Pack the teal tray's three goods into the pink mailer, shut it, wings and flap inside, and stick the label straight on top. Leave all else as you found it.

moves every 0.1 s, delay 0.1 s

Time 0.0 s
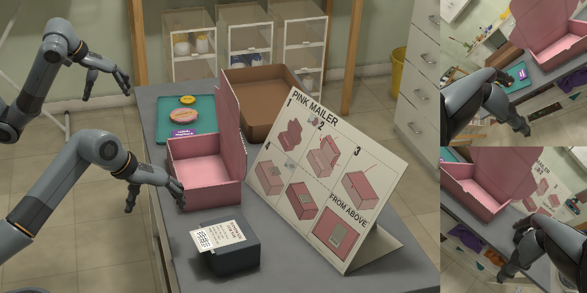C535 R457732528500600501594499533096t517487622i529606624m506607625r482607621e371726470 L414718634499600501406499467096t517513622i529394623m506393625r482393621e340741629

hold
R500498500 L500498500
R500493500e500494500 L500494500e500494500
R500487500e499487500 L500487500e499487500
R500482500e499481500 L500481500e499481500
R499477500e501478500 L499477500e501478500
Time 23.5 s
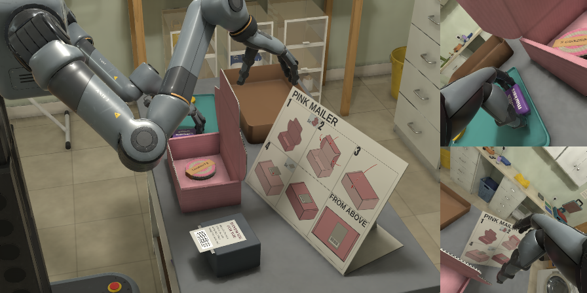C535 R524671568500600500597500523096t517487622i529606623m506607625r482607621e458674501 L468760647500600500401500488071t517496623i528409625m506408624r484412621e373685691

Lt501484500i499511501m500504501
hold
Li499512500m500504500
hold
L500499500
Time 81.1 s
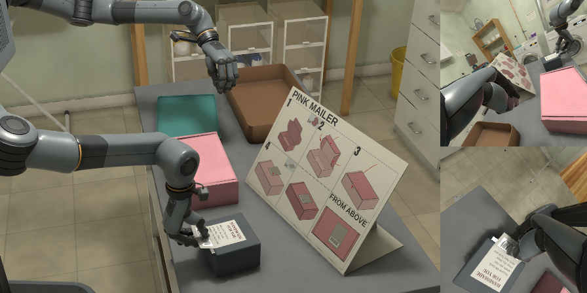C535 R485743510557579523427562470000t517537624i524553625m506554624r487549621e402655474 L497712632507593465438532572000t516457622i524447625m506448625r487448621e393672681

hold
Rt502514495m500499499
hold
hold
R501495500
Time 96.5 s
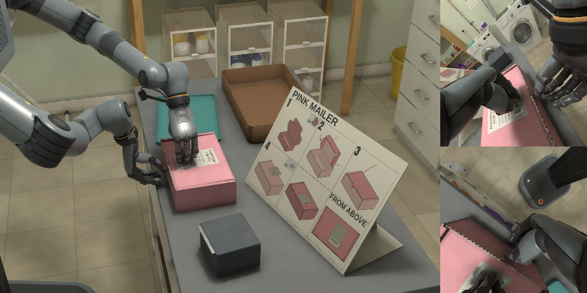C535 R454753585579557520444582486016t517531623i525563625m506563625r486563621e410673504 L470742590500600501468499595000t515458622i524448625m506449624r487448621e398681669

L499503500m500500501
R501498500 L499501500
R498490499 L499490500
R495480497500500501500t499492501i500503500m500503500r500503500 L500477501m500499500
R495471493499500505500t499488500i501509500m500508500r499509500 L501468505t500505501i500496501m500494501r499494501
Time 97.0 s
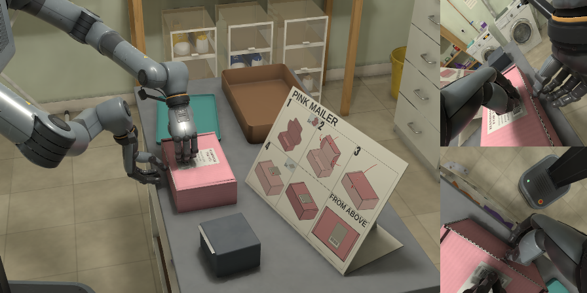C535 R454750585579558520444582486020t517527624i525563625m506563625r486563621e410671502 L470739590500600501469499595000t516458622i524448624m506449625r487448621e398679670

R498464490498500508500t500491499i501511500m500511500r499510500 L501466511t500517501i501488501m500486500r499489501
R503457486497501510500t500496499r499508500 L502464522t500524501i502480501m500479501r498478501
R507453483497501510500 L503464532i501485499m500485499r499484500
R511454479498500507500r500502500 L504464537t501511500i501489499m500489499r499489499
R514456476499500504500 L504464539t501504500
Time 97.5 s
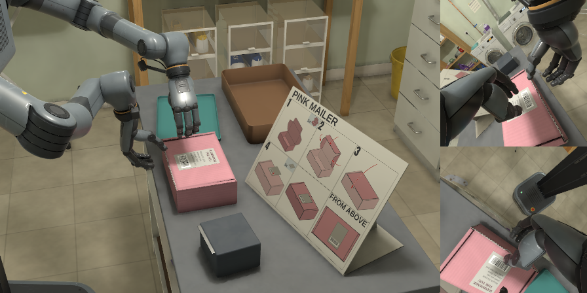C535 R454729578570569517433572483040t517518623i526574625m506575625r485575621e414657493 L471720601500600501468499595035t516481623i526429625m506428625r485428622e396670681

R516457474 L504464539t501501500
R516461475 L503466536r500499500
R514468480 L503471530t500499500
R509477486 L503480521m500501500
R505487492 L502490512
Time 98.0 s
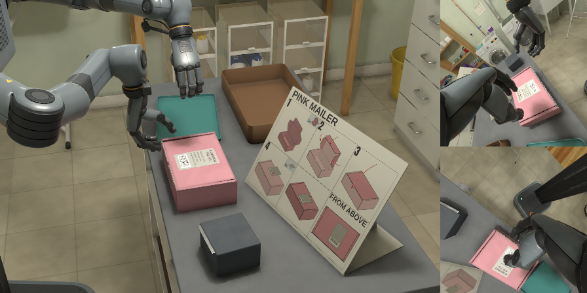C535 R462709566569571517431571483040t516518623i526575625m506575625r485575621e413646484 L472702619500600501469499595041t517482623i526425625m506424625r485425621e392661689

hold
R501500500
hold
hold
hold
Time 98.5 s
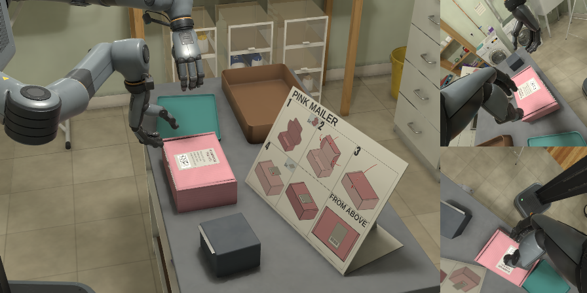C535 R463707564569571517431571483040t516518623i526575625m506575625r485575621e413645484 L472701621500600501469499595040t517482623i526425625m506425625r485425621e392660690

hold
hold
hold
hold
hold
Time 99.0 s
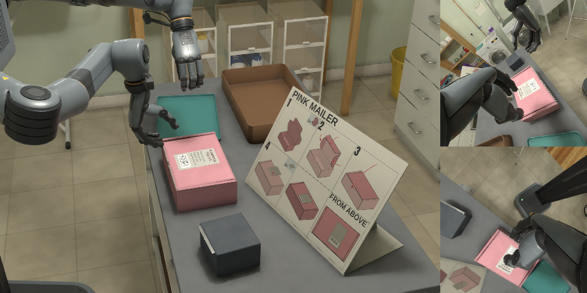C535 R463707564569571517431571483040t516518623i526575625m506575625r485575621e413645484 L472701621500600501469499595040t517482623i526425625m506425625r485425621e392660690

hold
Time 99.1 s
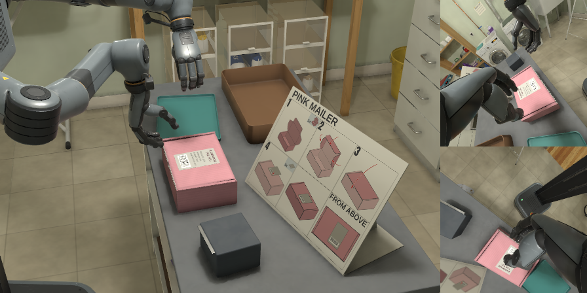C535 R463707564569571517431571483040t516518623i526575625m506575625r485575621e413645484 L472701621500600501469499595040t517482623i526425625m506425625r485425621e392660690

hold
hold
hold
hold
hold
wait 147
done
